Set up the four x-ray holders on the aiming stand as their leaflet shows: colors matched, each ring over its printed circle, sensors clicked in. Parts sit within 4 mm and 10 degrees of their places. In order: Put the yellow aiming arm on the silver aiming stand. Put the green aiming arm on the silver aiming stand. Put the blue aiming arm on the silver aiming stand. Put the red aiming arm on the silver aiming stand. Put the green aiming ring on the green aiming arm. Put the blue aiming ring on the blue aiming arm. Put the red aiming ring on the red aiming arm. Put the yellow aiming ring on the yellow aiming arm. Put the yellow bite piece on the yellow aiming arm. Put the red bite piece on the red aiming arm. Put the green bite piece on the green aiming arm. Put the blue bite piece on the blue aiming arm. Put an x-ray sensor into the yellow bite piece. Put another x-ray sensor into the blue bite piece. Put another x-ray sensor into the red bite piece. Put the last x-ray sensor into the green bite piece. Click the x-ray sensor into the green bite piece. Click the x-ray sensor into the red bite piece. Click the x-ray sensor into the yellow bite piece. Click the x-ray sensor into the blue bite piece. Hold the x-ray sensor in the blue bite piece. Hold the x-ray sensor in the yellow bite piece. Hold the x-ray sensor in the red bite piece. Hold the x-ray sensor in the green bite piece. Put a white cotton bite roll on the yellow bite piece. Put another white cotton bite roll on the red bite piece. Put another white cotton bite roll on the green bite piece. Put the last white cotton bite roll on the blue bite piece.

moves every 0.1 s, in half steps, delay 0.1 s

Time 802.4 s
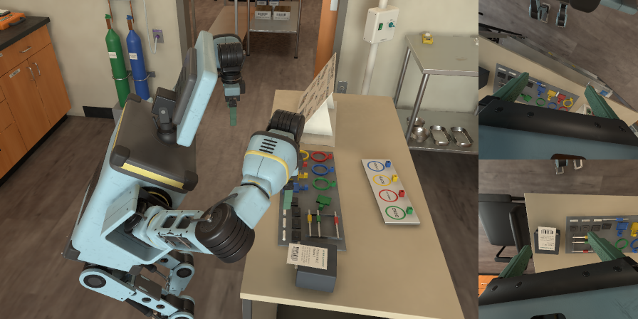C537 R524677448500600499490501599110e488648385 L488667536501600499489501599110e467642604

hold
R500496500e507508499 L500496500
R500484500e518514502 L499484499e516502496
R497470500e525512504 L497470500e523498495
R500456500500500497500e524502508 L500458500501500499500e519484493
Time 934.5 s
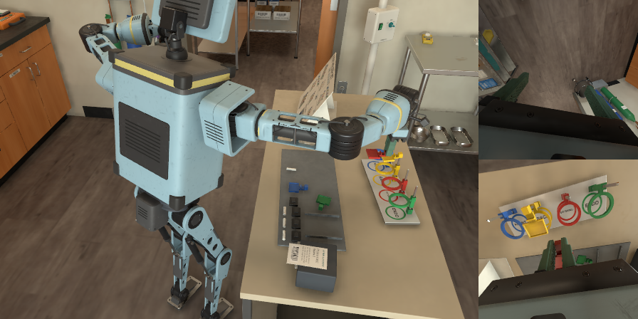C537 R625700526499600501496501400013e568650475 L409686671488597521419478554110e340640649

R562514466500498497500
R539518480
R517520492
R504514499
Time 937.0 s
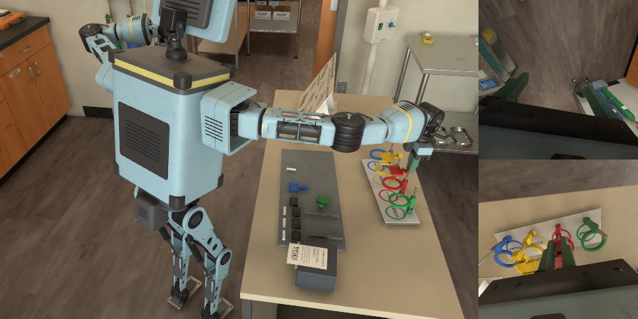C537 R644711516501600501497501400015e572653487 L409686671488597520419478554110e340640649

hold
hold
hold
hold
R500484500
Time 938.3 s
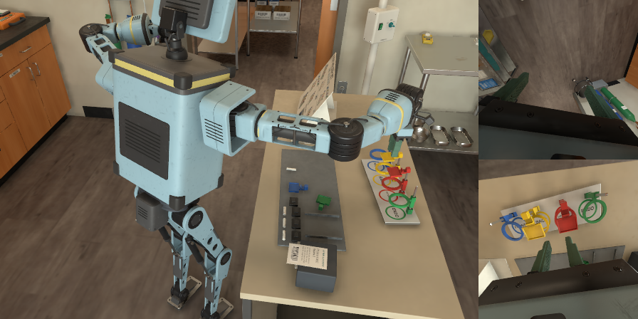C537 R625697524501600501497501400029e567650473 L409686671488597520419478554110e340641649

R384488549499500501500
R385492548
R385496548501500501500
R387500549501500501500
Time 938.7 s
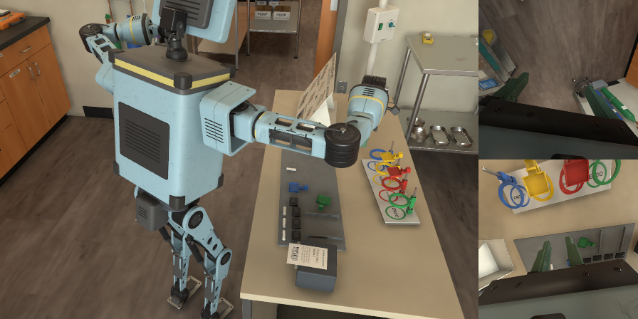C537 R600694535501600500497500400029e564650466 L409686671488597520419478554110e340641649

R388500548
R398504544
R417508537e512492519
R438510528
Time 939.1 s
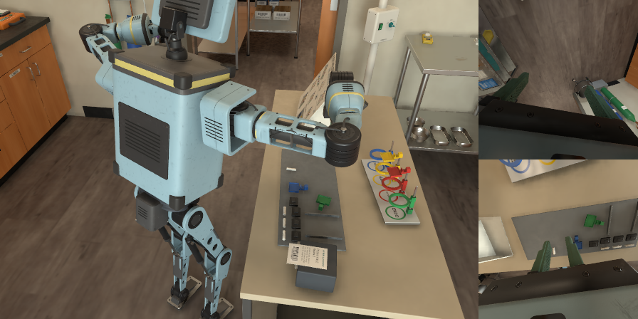C537 R579694543501600501497501400029e565650467 L409686671488597520419478554110e340640649

R460508519
R479506509
R494504503500500500500
hold
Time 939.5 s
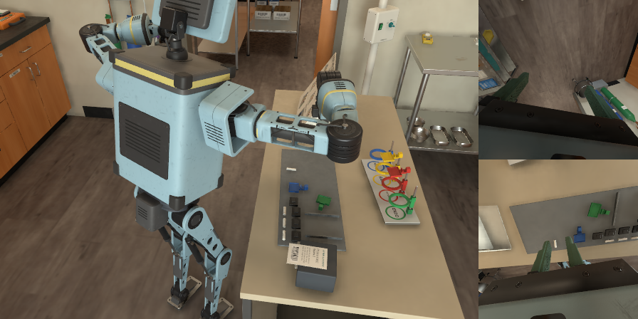C537 R570696548501600501497501400029e566649470 L409686671488597520419478554110e340641649

hold
L500498500
L500490500
L500480500
L500476500
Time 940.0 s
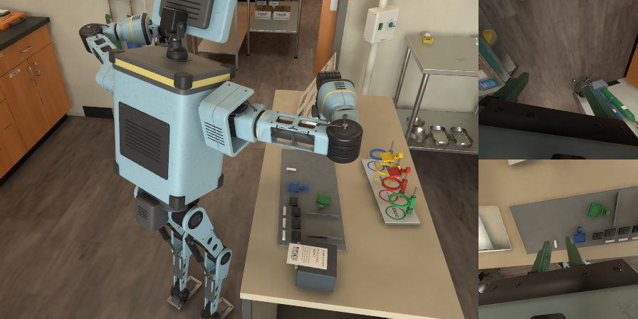C537 R570696548501600501497501400029e566649470 L409685671488597520419478554110e340641649

L500480500
L500488500
hold
hold
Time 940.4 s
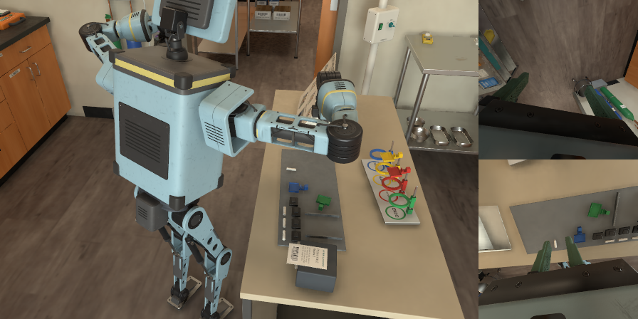C537 R570696548501600501497501400029e566649470 L409681671488597520419478554110e341639649

hold
B500500499
B500500495
B500500490
B500500484
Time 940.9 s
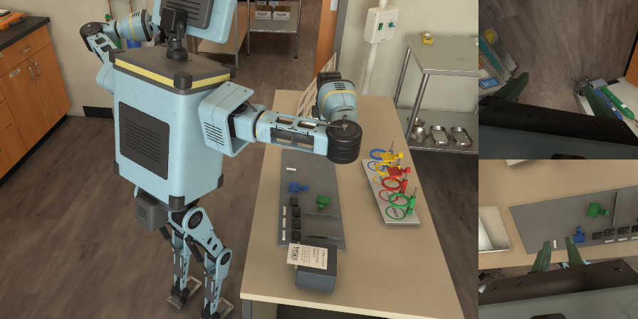C537 R570696546501600501496501400029e566649469 L411681671488597520419478555110e341639650

B500500479
B500500474
B500500469
B500500464
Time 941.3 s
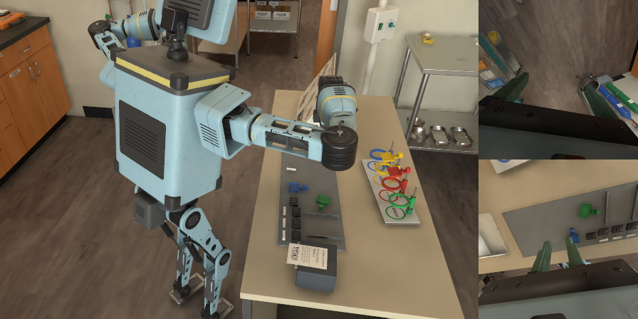C537 R570696537501600501490501401029e561649462 L420681673489597521423478560110e348639655

B500500459
B500500454
B501500450
B501500446
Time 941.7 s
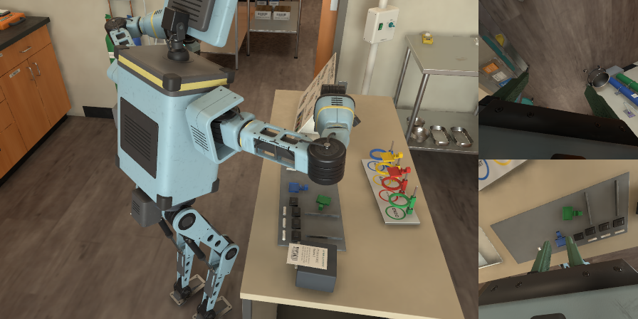C537 R568696520501600501477501403029e550649447 L437681674492597522431478569110e363639665

B500500441
B500500437
B500500434
L500500500 B500500431
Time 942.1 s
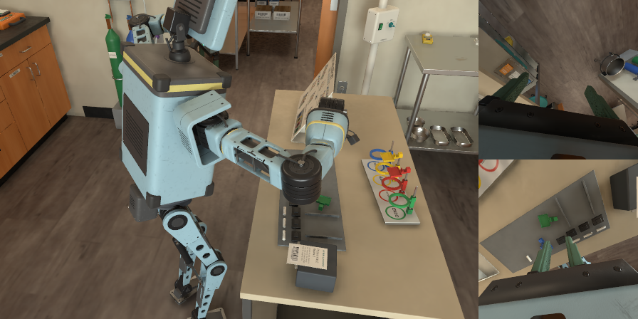C537 R564696501501600500462501408029e532650429 L458681673495597523443478579110e386639677

B500501427
B500501425
B500500422
B500500421
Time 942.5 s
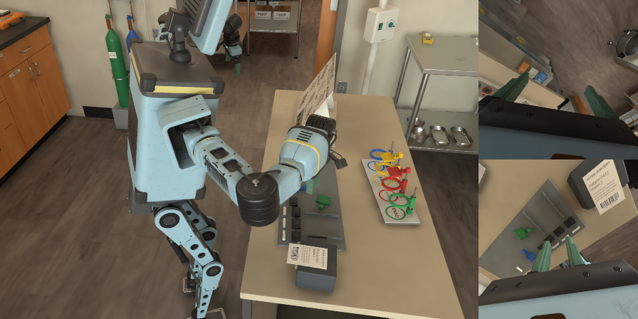C537 R549696471501600500440501420029e506649412 L489681664501597524464478591110e416639685

B501500419
B501500416
B500500415
B500500414
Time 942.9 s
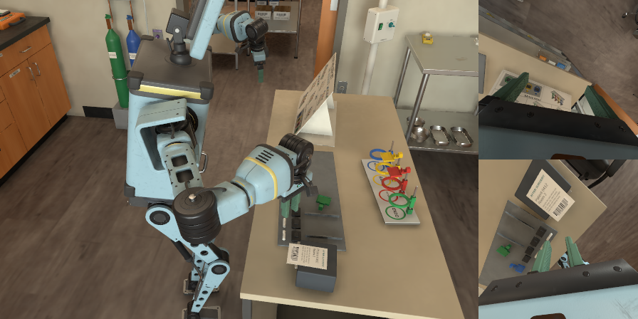C537 R529696446501600500422501437029e472649399 L518681648507597523488478597110e452639686

B500500414
B500500413
B500500413
B501500414
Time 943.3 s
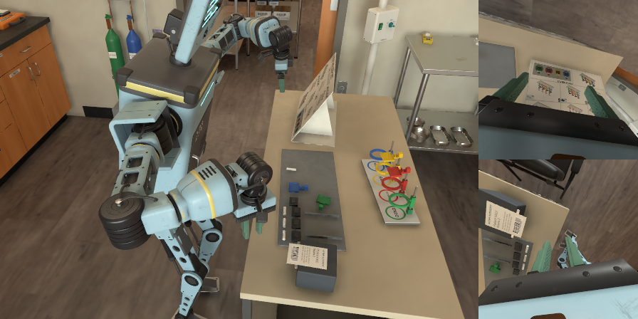C537 R501696426501600500409501459029e434649395 L543681623513597520514478597110e489639678

B501500416
R500500500 B500500416
B500500417
B500500419
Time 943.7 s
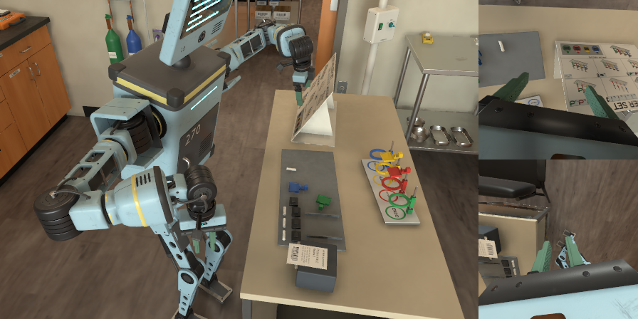C537 R473696415501600499402501481029e397650401 L559681598517597517535478591110e523639660

B500500421
B500500424
B500501427
B500501429
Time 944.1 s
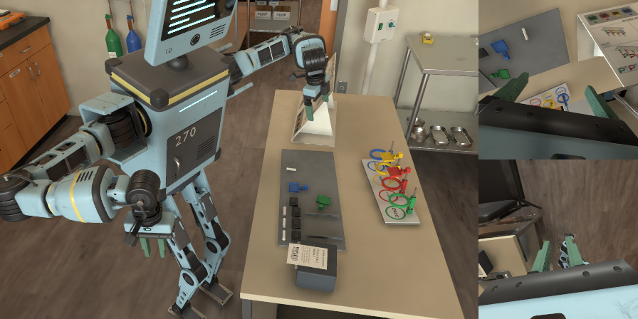C537 R438696410501600499400501508029e364650416 L570681564521597512558478579110e549639637

B500500432
B501500437
B501500441
B500500445
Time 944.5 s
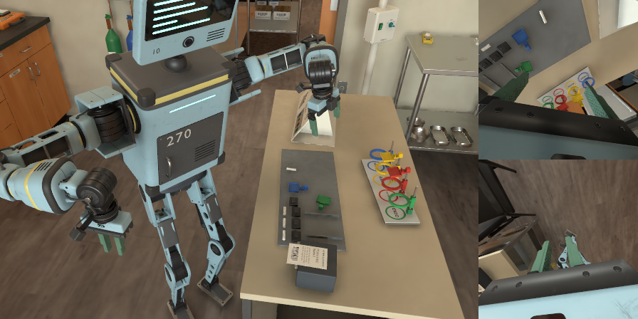C537 R412696413501600499404501528029e340649434 L571681537523597507572478565110e566639612

B500500448
B500500453
B500500457
B500500462
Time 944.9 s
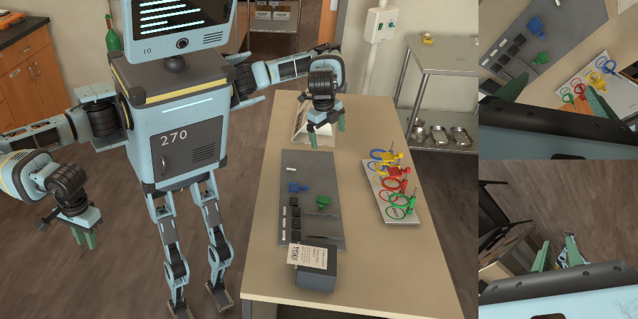C537 R393696419500600499409501542029e324649451 L569681517524597504582478554110e576639591

B500500466
B500500472
B500500477
B500500482
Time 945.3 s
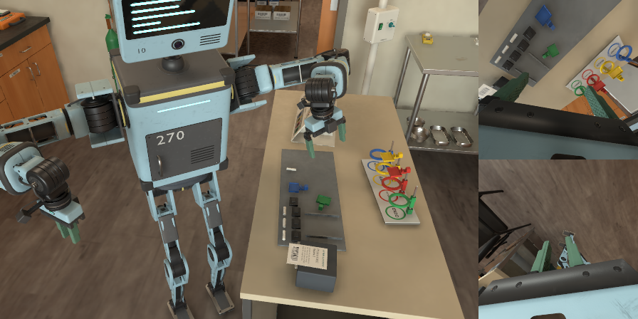C537 R381696424500600499414501550029e316650463 L566681505524597501586478545110e580639577

B500500488
B500500493
hold
hold
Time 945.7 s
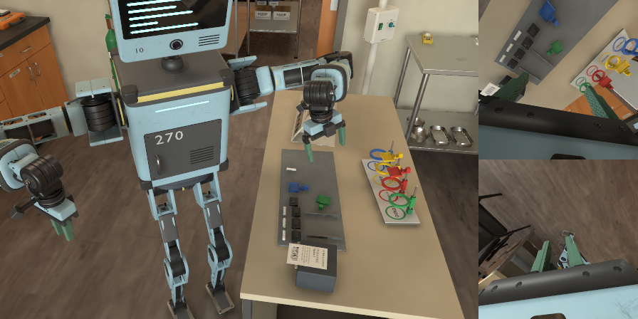C537 R377696426500600499415501553029e312649468 L565681501524597500588478543110e581639571

hold
hold
L500512500500510503500
L501530499500520506479
L501562499501534510500
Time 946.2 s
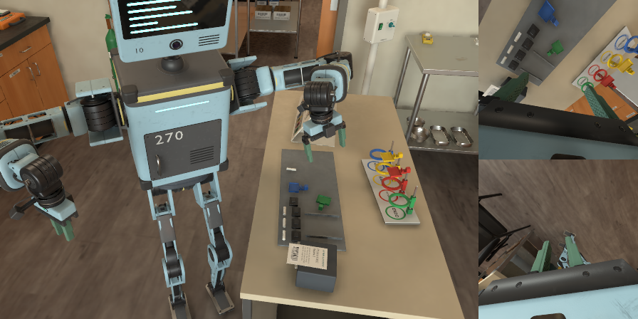C537 R377696425500600499415501553029e312649468 L565682501523597500589479540110e581640571

L501592499502546514460
L501610499504554516468
L503616500504556516463
L503618500504556516500
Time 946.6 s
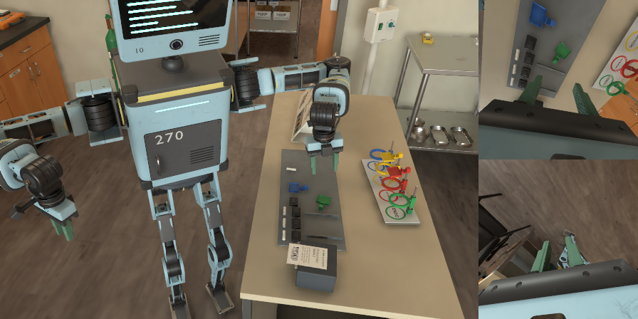C537 R377696426500600499415501553029e312649468 L566703500512599496599488504053e581647576

L503614500505552514500
L503600500507544510500
L503578500504532507500
L501552501503520503500
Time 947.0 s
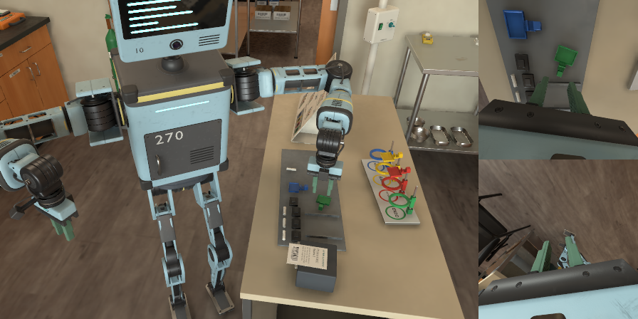C537 R377696426500600499415501553029e312649468 L567727500501600499595498468038e582651574

L501530501501510501500
L500514500
L500506500500502500500
hold
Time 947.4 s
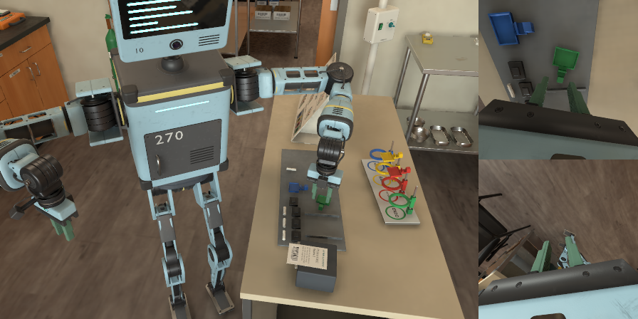C537 R377696426500600499415501553029e312649468 L567733500500600500592500461038e582652572

hold
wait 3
L502500493500498500491
L503500486
L503506489499498501500
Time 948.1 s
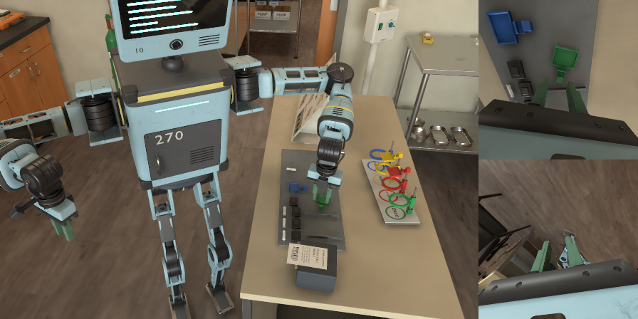C537 R377696426500600499415501553029e312649468 L567733499500600500592500461029e582652571

L502516493
L501528499
L500534500
L500530500
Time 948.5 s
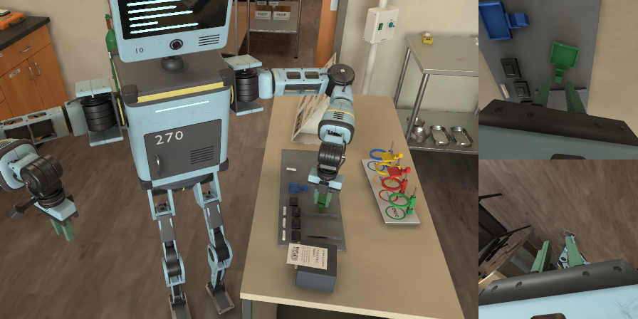C537 R377696426500600499415501553029e312649468 L567737498500600499592500462029e583652568

L500520500
L500510500
hold
hold
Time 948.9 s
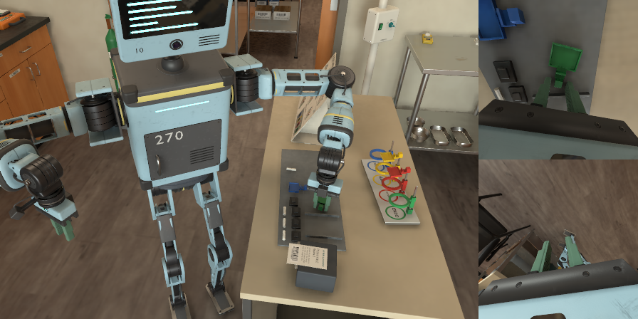C537 R377696426500600499415501553029e312649468 L567741498500600499592500462029e583653567

L500500500500500500471
hold
hold
hold
hold
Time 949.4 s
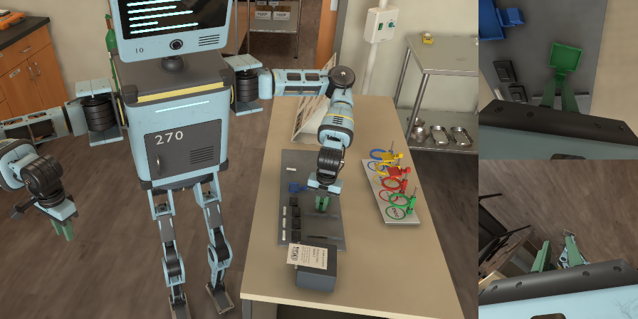C537 R377696426500600499415501553029e312649468 L567741498500600499592500462013e583653567

hold
L500486500
L501470499
L507448499500494500500
L520434501503486500500
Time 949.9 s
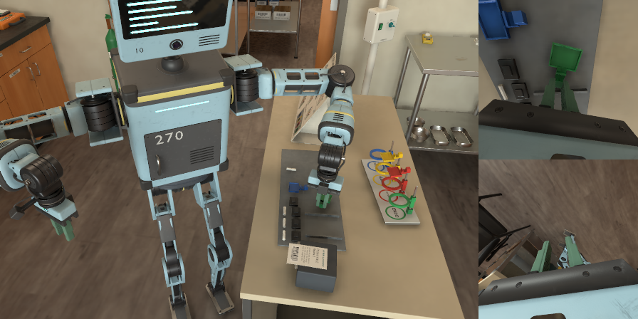C537 R377696426500600499415501553029e312649468 L568737498500600499593500462013e583653568

L547426500503468500500
L574424499500448500500
L593430500500434500500
L600440499501430499500
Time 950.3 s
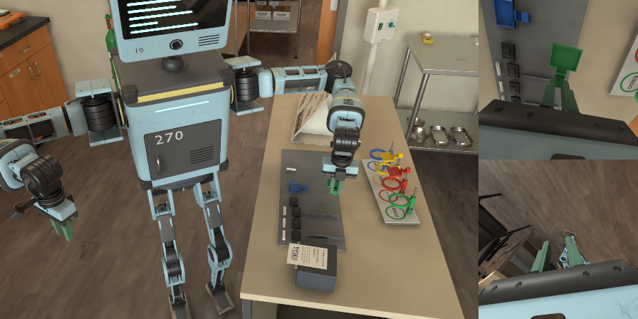C537 R377696425500600499415501553029e312649468 L580720498499600499600501492013e582651574

L605448497501428499500
L608452497501426499500
L609456499501424499500
L613460500501420499500
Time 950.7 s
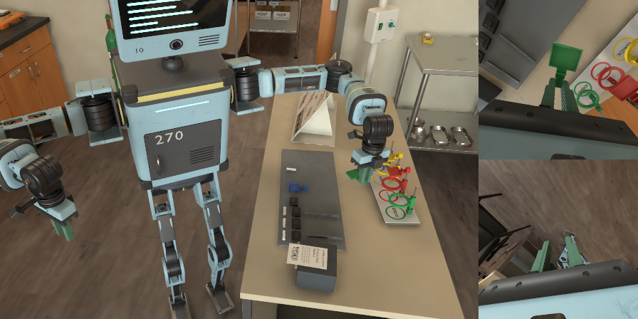C537 R377696426500600499415501553029e312649468 L603709498499600500589501545013e582649573

L615466499500420497500e503480459
L615470499500422497500e503478445
L605476500502428496500e500482439
L593488500503436497500
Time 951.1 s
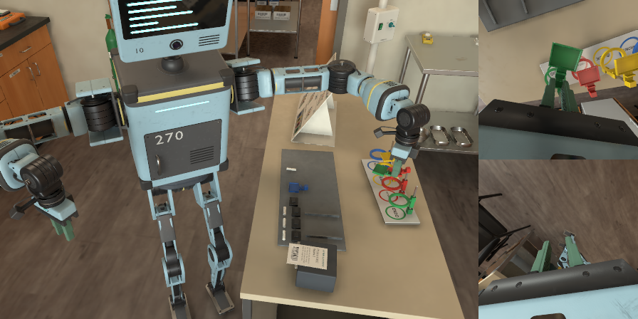C537 R377696426500600499415501553029e312650468 L627701499499600500548501588013e583646564

L581494498500446497500
L565506499500456497500
L554512499500464497500
L538518500501474499500
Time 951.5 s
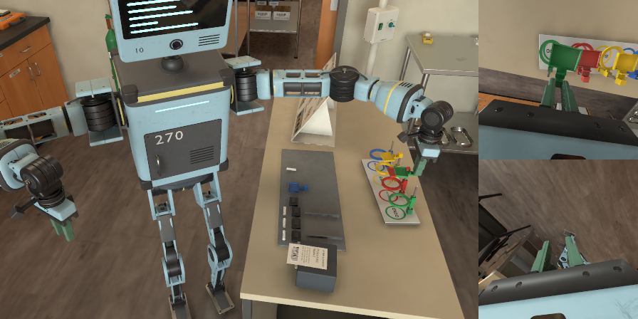C537 R377696425500600499415501553029e312649468 L641701499499600500515501599013e582645549

L521520499501486499500
L510514499
L503506500
hold
